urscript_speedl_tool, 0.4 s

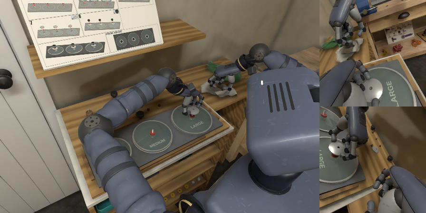R 298 551 723, 0 100 0, -95 0 31, 15, tips 17 26 106, 17 68 108, 7 43 74, -10 40 66, -21 39 60. L 176 593 615, 23 95 -23, -75 2 -67, 27, tips 16 -18 107, 16 -76 108, 7 -45 63, -10 -43 56, -22 -42 51. Base. Camera 671, 4 68 73, 100 -5 0

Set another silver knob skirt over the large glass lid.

speedl(in_tool([0.000, 0.000, 0.000, 0.00, 0.00, 0.00]), a=5) # right
rq_move(216) # right
set_thumb([0.000, 0.000, 0.000]) # right
set_index([0.000, 0.000, 0.000]) # right
set_middle([0.000, 0.000, 0.000]) # right
set_ring([0.000, 0.000, 0.000]) # right
set_little([0.000, 0.000, 0.000]) # right
speedl(in_tool([-0.004, 0.000, 0.013, -0.03, 0.04, -0.01]), a=5) # left
rq_move(224) # left
set_thumb([0.000, 0.000, 0.000]) # left
set_index([0.000, 0.000, 0.000]) # left
set_middle([0.000, 0.000, 0.000]) # left
set_ring([0.000, 0.000, 0.000]) # left
set_little([0.000, 0.000, 0.000]) # left
set_base([0.000, 0.000, 0.000])
